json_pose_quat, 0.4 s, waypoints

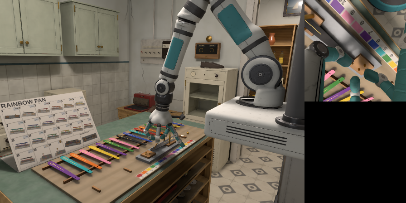R 448 37 96, 10 0 -99, 15 99 1, 30, tips 0 -23 133, 111 -36 131, 14 19 133, -14 18 133, -111 -36 131. Base. Camera -70 803 480, 58 -79 -21, -81 -59 2
{"arm": {"position": [0.448, 0.037, 0.096], "rotation": [0.051, 0.076, 0.996, 0.003], "gripper": 0.030, "thumb": [0.000, -0.023, 0.133], "index": [0.111, -0.036, 0.131], "middle": [0.014, 0.019, 0.133], "ring": [-0.014, 0.018, 0.133], "little": [-0.111, -0.036, 0.131]}, "base": [0.000, 0.000, 0.000]}

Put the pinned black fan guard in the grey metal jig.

{"arm": {"position": [0.446, 0.036, 0.091], "rotation": [0.055, 0.086, 0.995, 0.005], "index": [0.114, -0.036, 0.128], "middle": [0.013, 0.018, 0.132], "ring": [-0.014, 0.019, 0.133], "little": [-0.114, -0.036, 0.128]}}
